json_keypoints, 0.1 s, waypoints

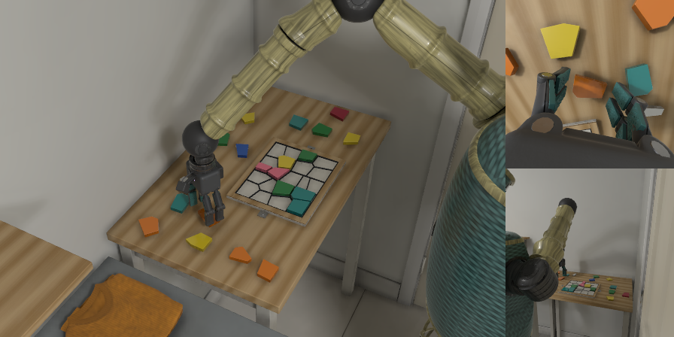R 754 103 42, 0 0 -100, 91 -41 0, 74. Base. Camera 28 978 1173, 41 -63 -66, -84 -55 -1
{"arm": {"points": [753.4, 103.2, 161.7, 711.1, 122.2, 41.5, 796.6, 83.8, 41.9]}, "base": [0.0, 0.0, 0.000]}

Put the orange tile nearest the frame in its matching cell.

{"arm": {"points": [753.3, 103.6, 147.4, 711.2, 123.3, 27.3, 796.0, 83.5, 27.5]}, "base": [0.3, 0.0, 0.001]}
